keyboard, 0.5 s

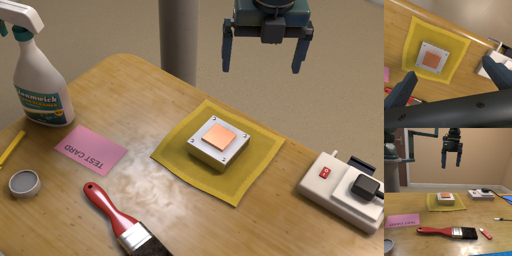R 131 478 570, 0 100 0, 100 0 0, 110. Camera 1423, 2 75 66, 100 -2 0

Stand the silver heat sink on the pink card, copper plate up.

> a33 f49 s16 e19
